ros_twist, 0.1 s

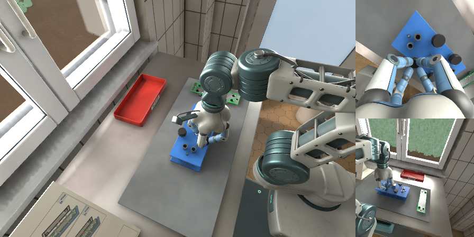R 447 61 1032, 0 0 -100, 1 -100 0, 18, tips 0 -18 157, 18 0 157, 0 18 157, -19 0 158. Base. Camera 380 379 1570, 27 -52 -81, -89 -45 -2

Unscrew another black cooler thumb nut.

twist: {linear: {x: -0.007, y: 0.001, z: 0.000}, angular: {x: -0.06, y: 0.05, z: -2.24}}
gripper: {position: 0.018}
thumb: {thumb_x: 0.000, thumb_y: 0.000, thumb_z: 0.000}
index: {index_x: 0.000, index_y: 0.000, index_z: 0.000}
middle: {middle_x: 0.000, middle_y: 0.000, middle_z: 0.000}
ring: {ring_x: 0.000, ring_y: 0.000, ring_z: 0.000}
cmd_vel: {linear: {x: 0.000, y: 0.000}, angular: {z: 0.00}}
